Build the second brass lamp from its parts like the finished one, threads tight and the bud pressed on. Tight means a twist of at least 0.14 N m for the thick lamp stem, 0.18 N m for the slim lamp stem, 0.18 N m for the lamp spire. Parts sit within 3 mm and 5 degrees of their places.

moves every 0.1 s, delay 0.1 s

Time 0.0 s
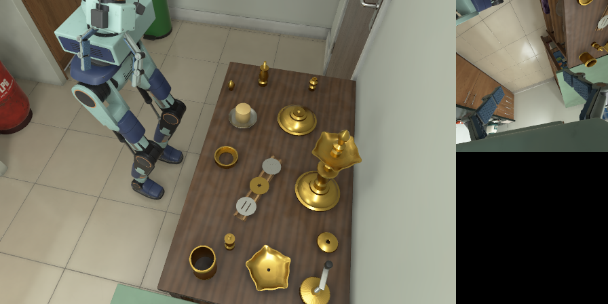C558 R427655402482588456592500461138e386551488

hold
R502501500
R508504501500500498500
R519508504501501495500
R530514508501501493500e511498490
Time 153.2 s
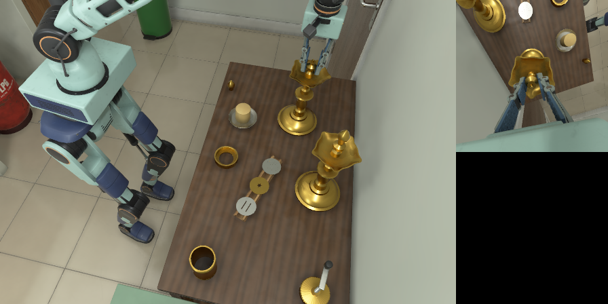C558 R561671431500600500414500552028e474594425

R500501499501550500500
R500501499501548500500
R500501499500529500500
R500501500500509500500
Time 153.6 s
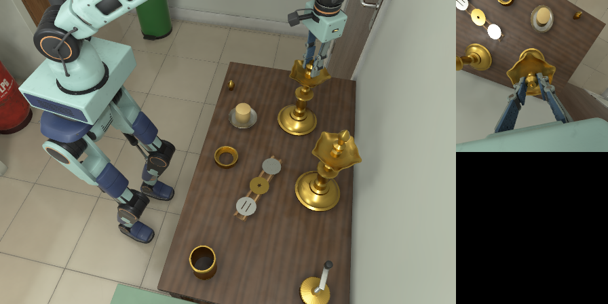C558 R561671431500600500461500592028e474594427

hold
hold
R500501500500477500516
R500501500500454500500
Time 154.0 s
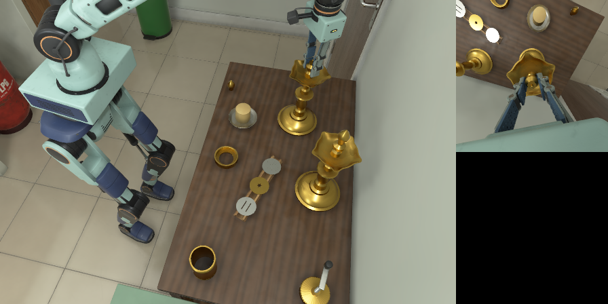C558 R561671431500600500458500591028e474594427

R500501499499447500500
R500499499499447500500
R500499500500447500500
R500500500500446500500
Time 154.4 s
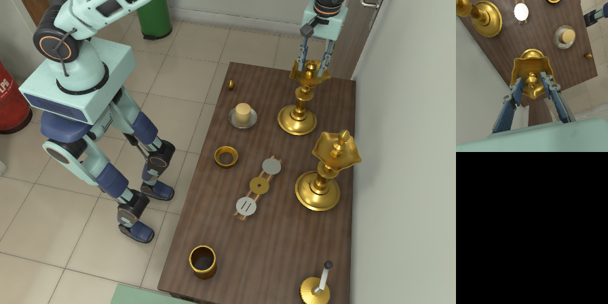C558 R561671431500600500405500533044e474594425

R500500500500446500500
R500500500500446500500
R500500500500447499500e501501490
R500500500499446499500
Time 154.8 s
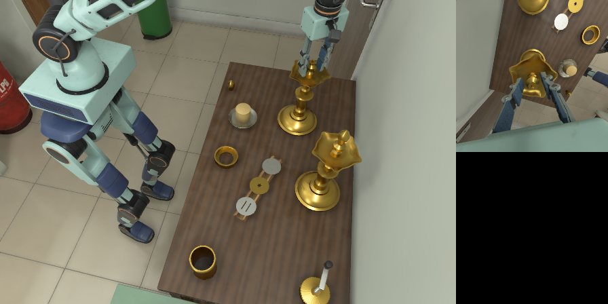C558 R561671431500600500417500444044e474595420

R500499499499446500500
R500500500500446500500
R500501500500447500500
R500500500499447500500
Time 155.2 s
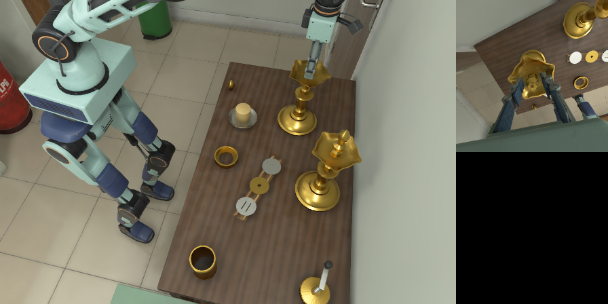C558 R561671431500600500475500403044e474595418

R500500500499446500500
R500500500500447500500
R500500500500446500500e501504490
R500500499499446499500
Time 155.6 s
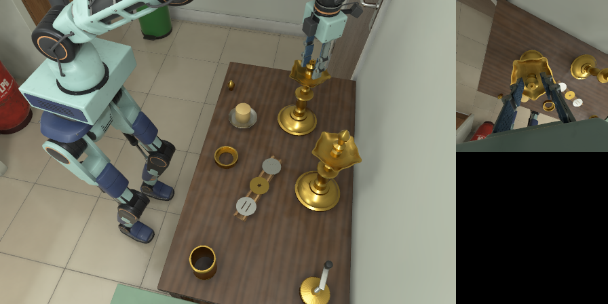C558 R561671431500600500563500422044e475597414

R500500500499447499500
R500499500500447500500
R500500500500446500500
R500501499499446500500
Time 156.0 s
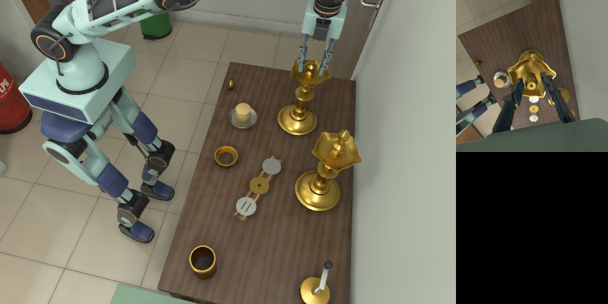C558 R561671431500600500598500482044e475598412

R500500500499445500500
R501500501500447500500
R500500500500446499500
R499500499500449499500e500504491
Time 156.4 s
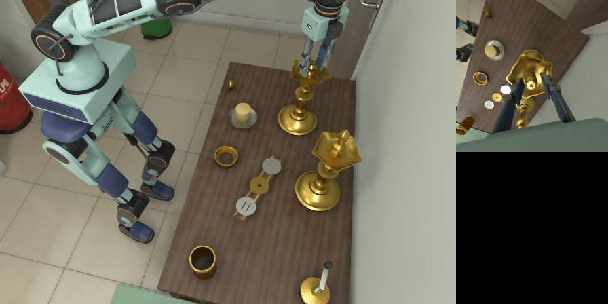C558 R561671431500600500580500561044e476600410

R500500500499457500500
R501501500499468500476
hold
R500500500500503500500
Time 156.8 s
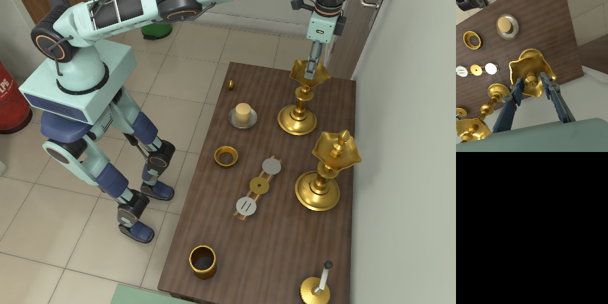C558 R561671431500600500533500594038e476602408

R500500500501525500500
R500500500501542500500
R500500500500549500500
R501500501501550500491
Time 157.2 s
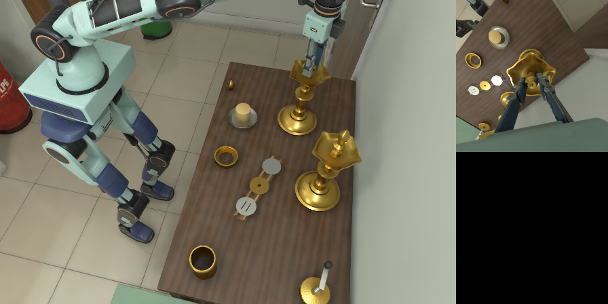C558 R561671431500600500577500564028e476600410

R501500501501551500500
R501500501501551500500
R501500501501551500500e500498503
R502500501501550500500
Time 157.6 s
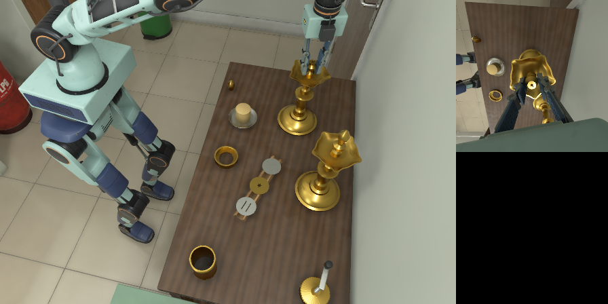C558 R561671430500600500600500501028e475598411

R502500501501550500500
R502500502501551500500
R503500502501551500500
R503500501501551500500
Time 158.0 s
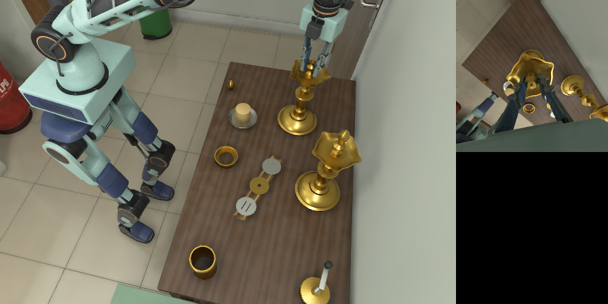C558 R561671430500600499566499425028e474596414

R503500501501552500500
R503500501501550500500
R503500501502551500500
R504500500502551499500e501499502
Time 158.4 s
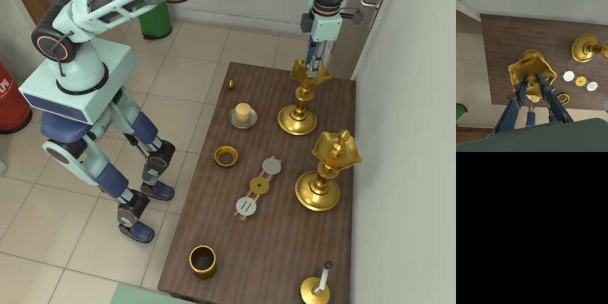C558 R560671431499600499503499400028e474596417

R504500500501551499500e500500502
R504500500501551499500
R504500499501550499500
R503500499501550499500
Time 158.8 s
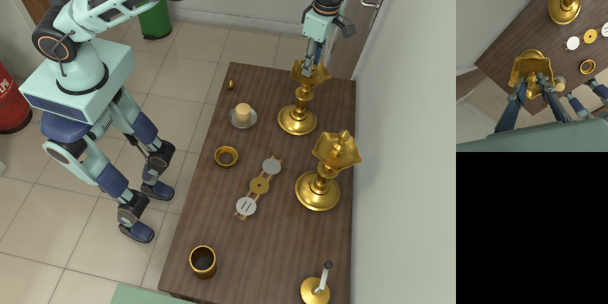C558 R560671431499600499432499427028e475596419

R503501499501551499500
R503501499501551499500
R503501499500550499500
R502501499500551499500
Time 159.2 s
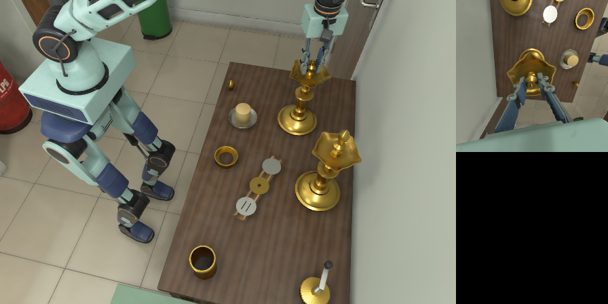C558 R561671431499600500400499495028e475595422

R502501498500551499500
R502501499500552499500
R501501499500551500500
R501501499500548500500
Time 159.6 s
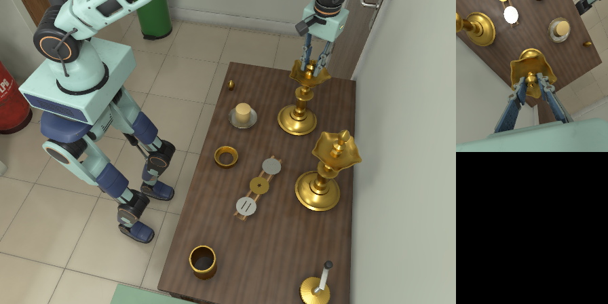C558 R561671431500600501432499573029e474595426

R501501500500530500500
R501501500500511500500
hold
hold
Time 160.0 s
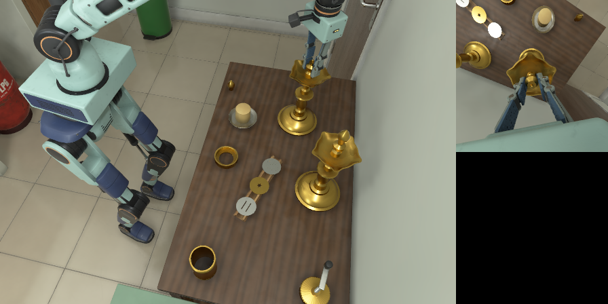C558 R561671431500600500452500588028e474594427

R500501500500502500531
hold
R500500500
hold
